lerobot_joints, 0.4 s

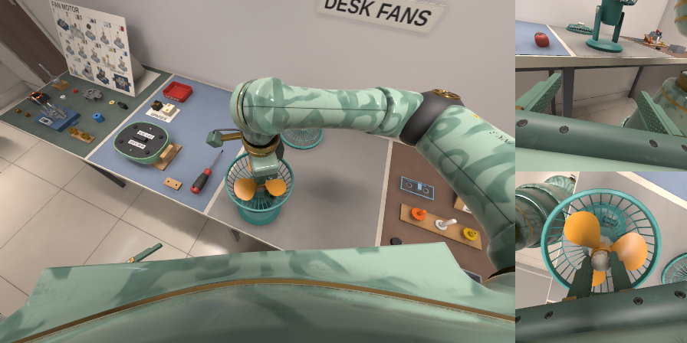R joints 73 18 -82 116 116 -124 -139, 333 -22 212, 0 0 -100, 99 14 0, 25. L joints -37 25 4 80 162 -87 63, 162 256 10, 54 -84 -7, -84 -54 -4, 110. Torso joints 405. Base. Camera 110 -4 624, 49 -3 -87, -6 -100 0
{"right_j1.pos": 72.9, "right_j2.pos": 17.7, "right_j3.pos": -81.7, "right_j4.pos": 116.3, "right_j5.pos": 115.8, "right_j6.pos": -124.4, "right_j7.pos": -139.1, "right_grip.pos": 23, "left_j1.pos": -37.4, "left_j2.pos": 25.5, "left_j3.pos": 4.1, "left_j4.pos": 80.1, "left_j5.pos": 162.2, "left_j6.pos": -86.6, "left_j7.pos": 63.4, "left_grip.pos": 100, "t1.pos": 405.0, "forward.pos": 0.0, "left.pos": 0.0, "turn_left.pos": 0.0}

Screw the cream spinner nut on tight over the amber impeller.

{"right_j1.pos": 78.1, "right_j2.pos": 18.2, "right_j3.pos": -87.5, "right_j4.pos": 116.1, "right_j5.pos": 113.5, "right_j6.pos": -115.6, "right_j7.pos": -94.8, "right_grip.pos": 0, "left_j1.pos": -37.2, "left_j2.pos": 25.5, "left_j3.pos": 4.0, "left_j4.pos": 79.9, "left_j5.pos": 162.2, "left_j6.pos": -86.7, "left_j7.pos": 63.4, "left_grip.pos": 100, "t1.pos": 405.3, "forward.pos": 0.0, "left.pos": 0.1, "turn_left.pos": 0.0}
